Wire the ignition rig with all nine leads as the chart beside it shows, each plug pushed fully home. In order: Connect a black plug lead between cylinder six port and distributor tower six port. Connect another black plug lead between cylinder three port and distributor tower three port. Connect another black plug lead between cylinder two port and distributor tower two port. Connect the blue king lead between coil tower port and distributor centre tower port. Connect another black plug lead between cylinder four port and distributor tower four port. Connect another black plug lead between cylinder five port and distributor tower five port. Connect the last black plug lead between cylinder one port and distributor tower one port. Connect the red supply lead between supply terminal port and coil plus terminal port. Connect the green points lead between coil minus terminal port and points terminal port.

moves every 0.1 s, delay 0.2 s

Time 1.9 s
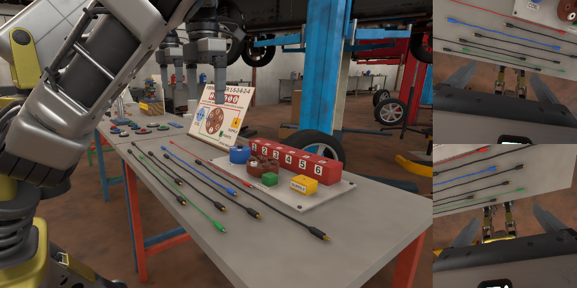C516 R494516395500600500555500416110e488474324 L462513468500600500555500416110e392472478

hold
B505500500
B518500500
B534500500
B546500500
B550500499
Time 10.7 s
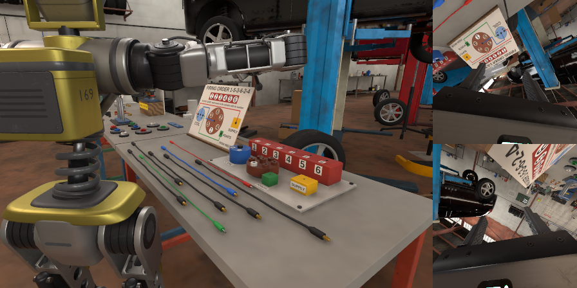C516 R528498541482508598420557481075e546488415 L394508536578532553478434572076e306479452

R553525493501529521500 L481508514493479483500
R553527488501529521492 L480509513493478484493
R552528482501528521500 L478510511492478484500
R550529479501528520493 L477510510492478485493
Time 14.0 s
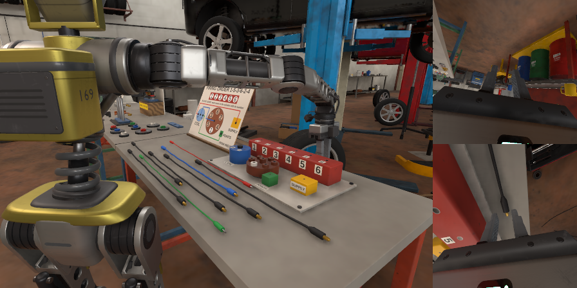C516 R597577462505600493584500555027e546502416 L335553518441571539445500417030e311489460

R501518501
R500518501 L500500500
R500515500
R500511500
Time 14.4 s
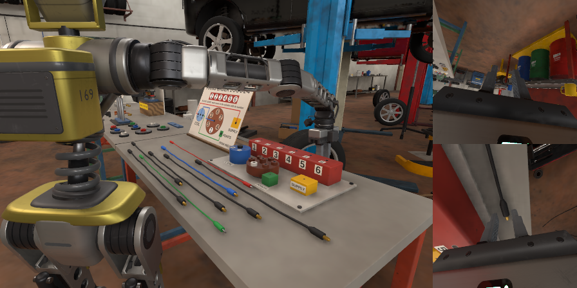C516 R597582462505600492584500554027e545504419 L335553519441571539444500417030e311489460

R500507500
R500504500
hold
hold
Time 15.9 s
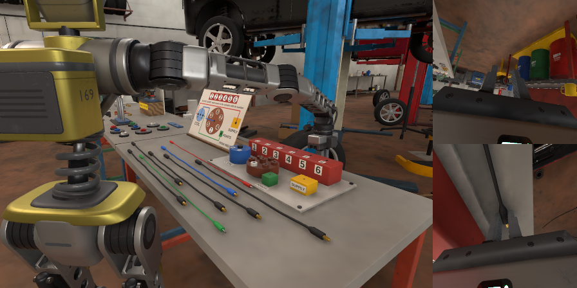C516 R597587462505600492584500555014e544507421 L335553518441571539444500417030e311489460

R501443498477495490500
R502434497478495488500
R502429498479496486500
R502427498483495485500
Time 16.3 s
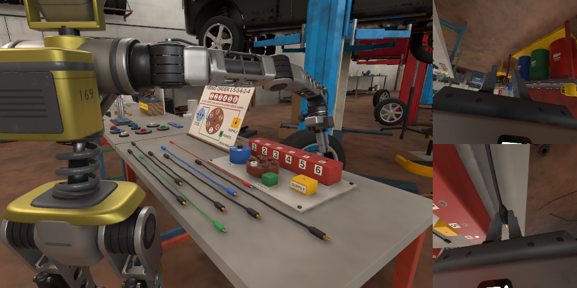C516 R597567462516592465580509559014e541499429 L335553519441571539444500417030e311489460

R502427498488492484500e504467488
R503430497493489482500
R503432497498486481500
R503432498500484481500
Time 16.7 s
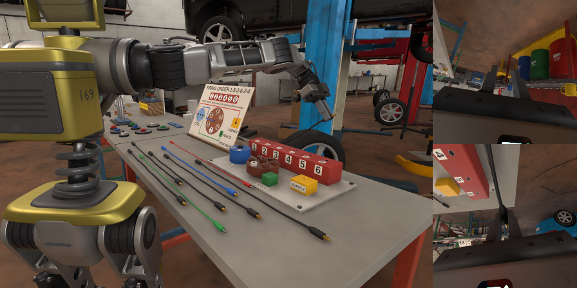C516 R598536461538575446577507564014e541487429 L335553519441571539444500417030e311489460

R503430498500484483500
R506429497500486486500
R510431495500488489500
R509437498500490491500
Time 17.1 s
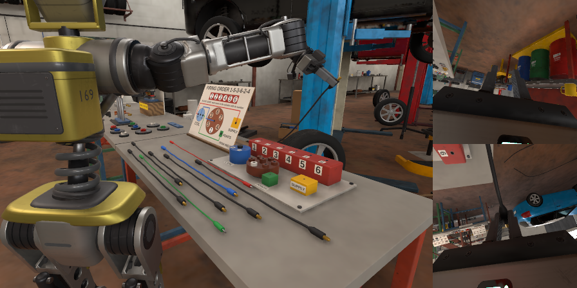C516 R600507460567560457560490579014e545480414 L335553518441571539444500417030e311489460

R504444506501490492500
R496452519502488493500
R487461531503487494500
R479469541505487494500
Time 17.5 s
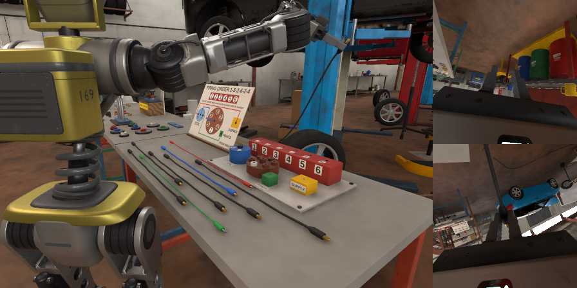C516 R603480460581550470544482588014e545476410 L335553518441571539444500417030e311489460

R474474549506486494500
R471476552506486495500e486481521
R471477552506486495500e484480522
R472479549506486495500
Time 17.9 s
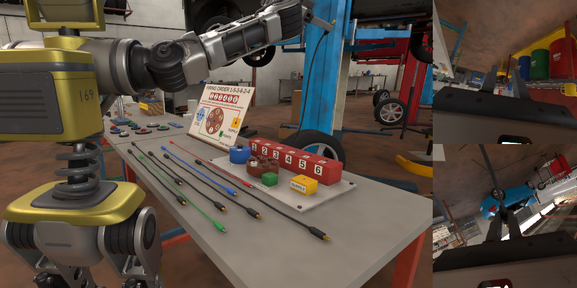C516 R595465477589544489524473593014e541469416 L335553518441571539444500417030e311489460

R475482544506486495500
R479485536506487496500
R484489528506487496500
R490493518506487496500
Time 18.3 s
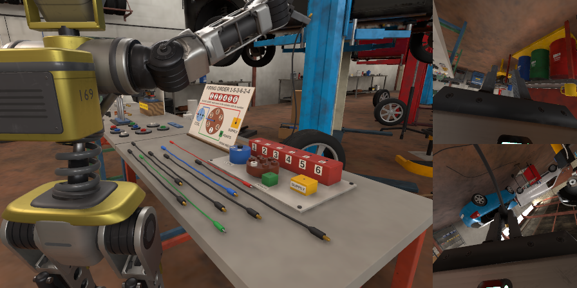C516 R583456498592537511503464593014e535462425 L335553518441571539444500417030e311489460

R496497509505488497500
R499498504504492498500
hold
R500500500500499500500
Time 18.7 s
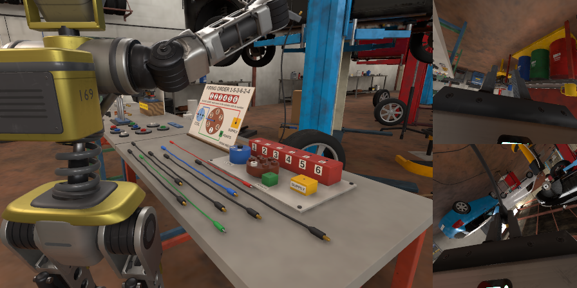C516 R579453507591530529486457589014e536464424 L335553518441571539444500417030e311489460

R500500500
hold
hold
hold
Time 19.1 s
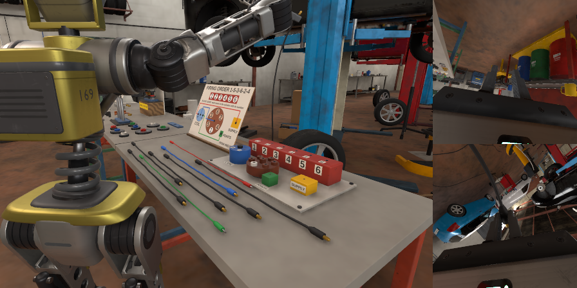C516 R579452507589529535480456587014e537465422 L335553518441571539444500417030e311489460

R500499500
R500494501502495498500
R500485502504490497500
R498468500505489497500
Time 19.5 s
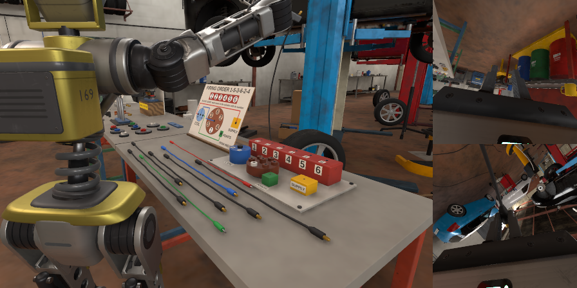C516 R579452507589529535480456588014e537464422 L335553518441571539444500417030e311489460

R495452499504489496500e497488492
R489444496503489496500
R484446493503489496500
R481461489504489497500
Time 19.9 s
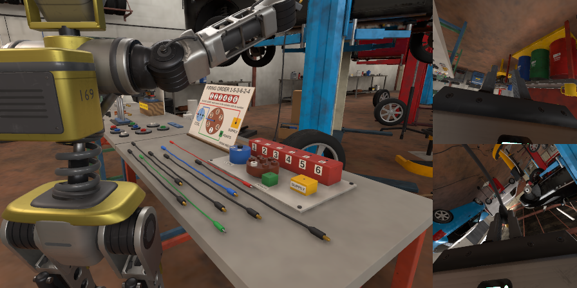C516 R578439508584522549465452581014e538463418 L335553518441571539444500417030e311489460

R478477485504490498500
R473490482504491498500
R468497482504491499500
R464500484503491499500
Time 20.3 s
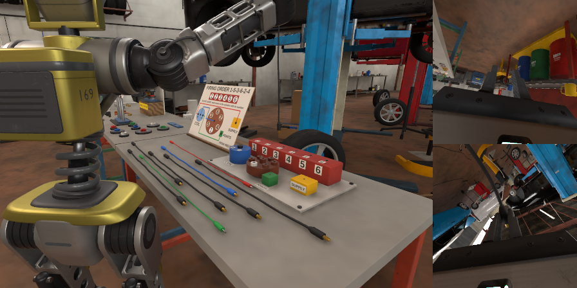C516 R571423504577516562452451573014e537460414 L335553518441571539444500417030e311489460

R461500487502492499500
R456500491502492500500
R452500496502493500500e498499505
R448500500502493500500e495495512
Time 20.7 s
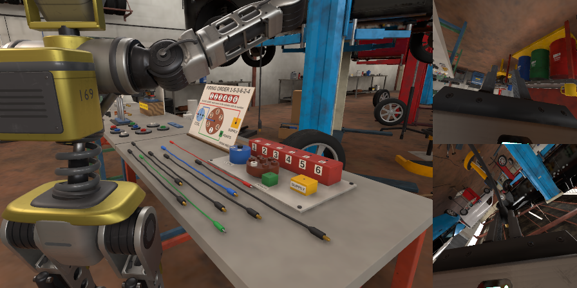C516 R556421497568511572442449563014e541464409 L335553518441571539444500417030e311489460

R445501505502494500500e491489514
R443500512501494500500e486482517
R443500518501495500500e481478521
R443500526501495500500e476477525
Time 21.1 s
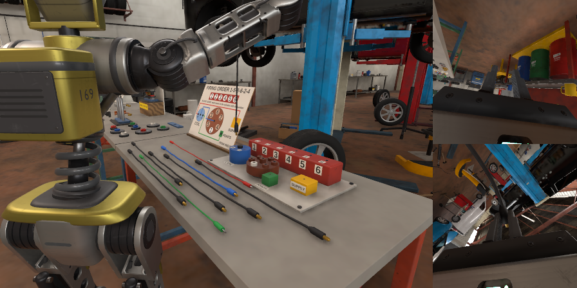C516 R535421496560508580435447554014e539462412 L335553518441571539444500417030e311489460

R444501533500495500500e470477529
R446500540500496500500
R449500544500496500500
R452501547500497500500
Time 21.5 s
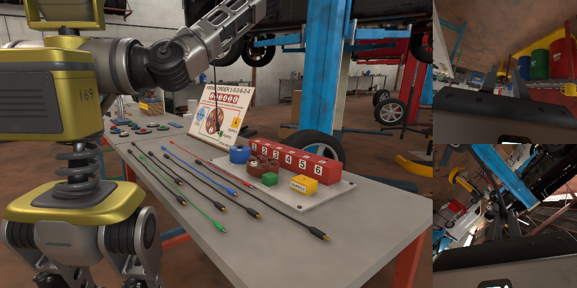C516 R507421508553507584431446548014e529452423 L335553518441571539444500417030e311489460

R456500548500497501500
R461500546500497501500
R465500542499498500500e457496524
R469500537499498500500
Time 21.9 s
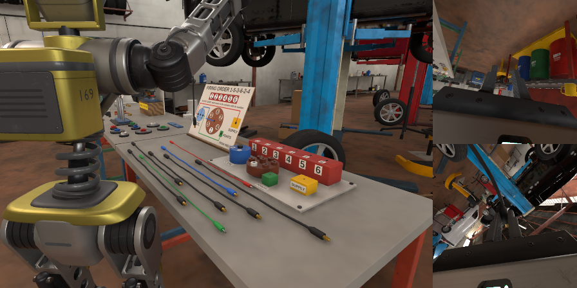C516 R487421528550508586429446546014e511446439 L335553518441571539444500417030e311489460

R472500532499498500500
R478503528499499501500
R482507524498500501500
R486518519498500501500
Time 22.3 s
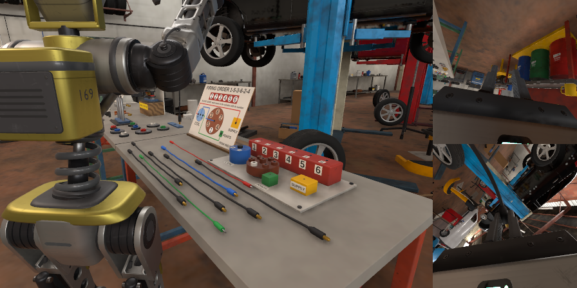C516 R473422545547510588429446545014e493446450 L335553518441571539444500417030e311489460

R489532515498500501500
R495547510498500502500
R498558505498500503500e518516508
R501562496498501503500e524515505
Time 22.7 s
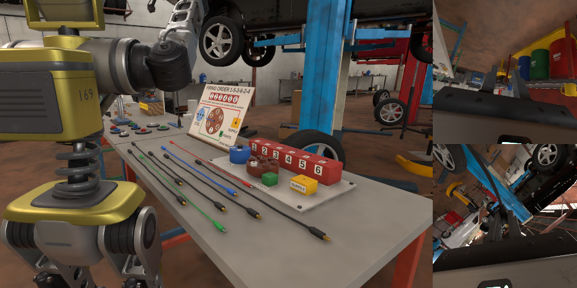C516 R467428553547513587429446546014e484450456 L335553518441571539444500417030e311489460

R501561486497502503500e525514503
R496557475497502504500e521512502
R491554466497502504500e516510501
R487550459497502504500e510505499
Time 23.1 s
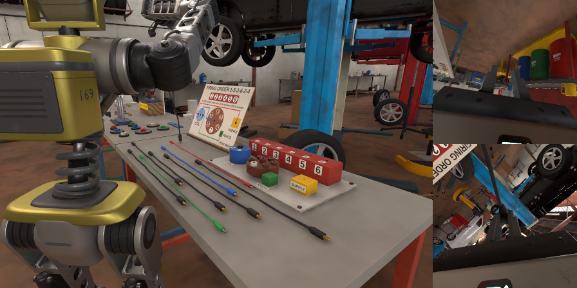C516 R466456553547518586432445549014e493457458 L335553518441571539444500417030e311489460

R487549456496502504500e506503499
R488548454496503504500
R488546456496503505500
R489539462496503504500e495507506
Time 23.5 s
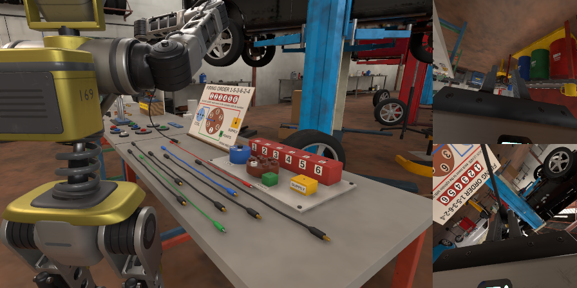C516 R461476538548523585436443552014e499460458 L335553518441571539444500417030e311489460

R491531470495503504500e490497502
R495520480495503503500e490492499
R499511488495503501500e494493498
R500505495
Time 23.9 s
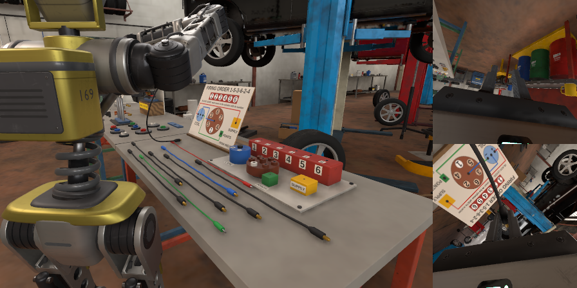C516 R456495520549532581442442558014e497462460 L335553518441571539444500417030e311489460

hold
hold
hold
hold
